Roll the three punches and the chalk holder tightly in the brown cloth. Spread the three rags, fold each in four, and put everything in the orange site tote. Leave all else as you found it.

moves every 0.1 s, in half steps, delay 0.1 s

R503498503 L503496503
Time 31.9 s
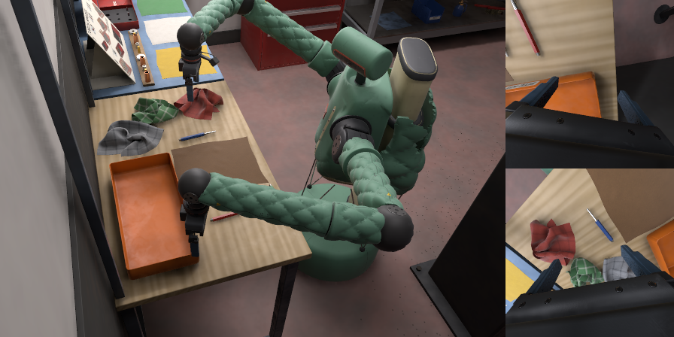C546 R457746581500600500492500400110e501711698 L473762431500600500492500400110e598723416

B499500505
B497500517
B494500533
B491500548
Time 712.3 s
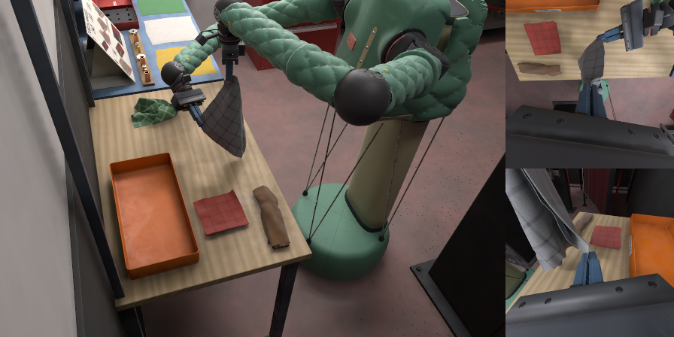C546 R468749537552544427426480435002e486740693 L490700536500600500495500600002e566637435

R480480471511480523500 L519506490500516500500
R482478473511480523500 L518506489500518500500
R482474473511480526500 L518506489500518500500
R483474471510480525500 L518506489500518500500
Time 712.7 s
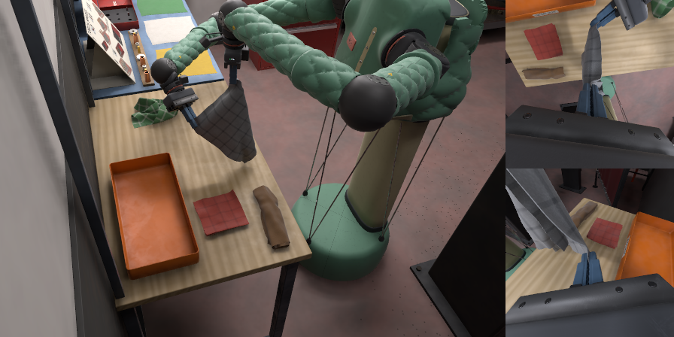C546 R463746531553559439441474424002e479731681 L494702534500600500507500600002e568639432

R487472472511480523500 L519506490500518500500
R487472475511480523500 L518506492500518500500
R490470475511478523500 L518506492500518500500
R490470478511480523500 L518506492500518500500e505512491
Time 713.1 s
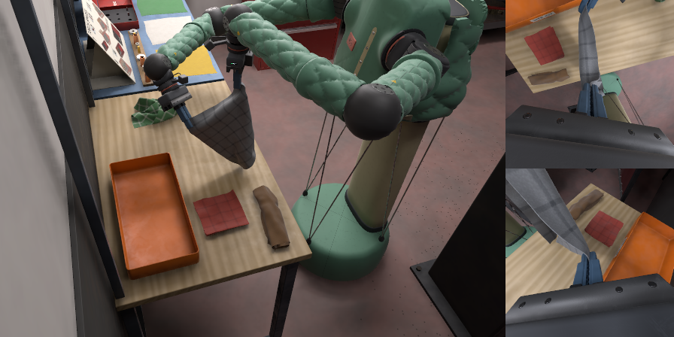C546 R460741525550572452458472414002e474721670 L497704531500600501520499598002e571641429

R490466475510480525500 L516506491500518500500
R492466476510480525500 L516504491500516500500
R493468478511480523500 L518506492500516500500
R493466478511480523500 L517506493500518500500
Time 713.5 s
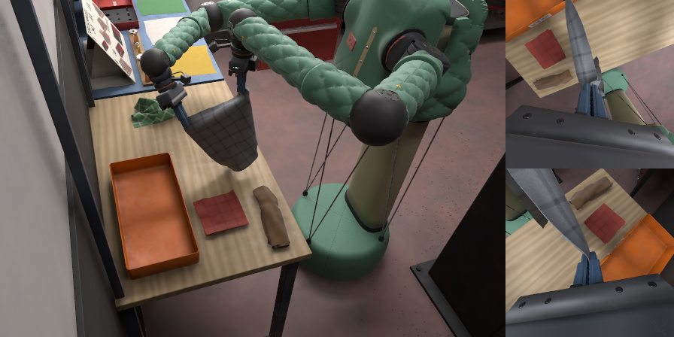C546 R457735519543583465476473407002e470710658 L500706529500600501532499595002e574643427

R495464479510478525500 L517506493500518500500
R499462480510478525500 L515506492500518500500
R503462481511480523500 L517504493500518500500
R505462483511480523500 L517504493500518500500
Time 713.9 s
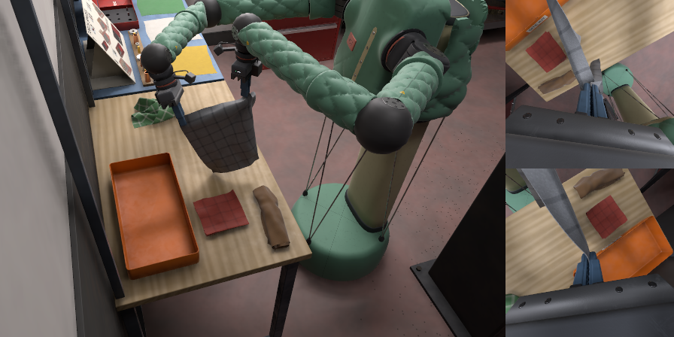C546 R456729514533592477495478403002e468699648 L503708526500600501544499590002e577646424

R508460483511480523500 L517506493499518501500e507512493
R508460483510480525500 L516508491500518500500e510512492
R509460484511480523500 L518506492500516500500
R509460484511480523500 L517506493500516500500
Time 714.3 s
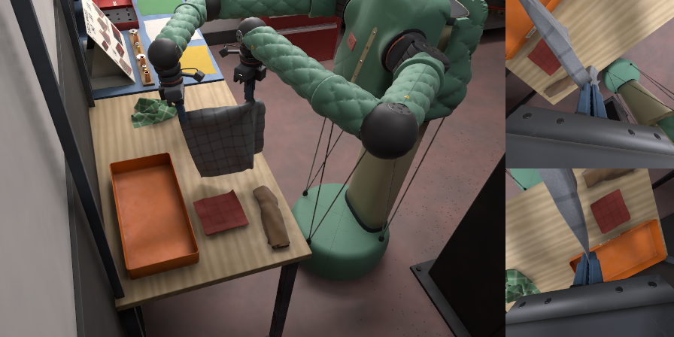C546 R457721510519597488512486402002e468688640 L506710524500600501556499583002e580647422

R511460485510480522500 L514504494500516500500
R511464488508482521500 L514504494500514500500
R510472492506488514500 L511502497500512500500
R508478497505492510500 L508500500
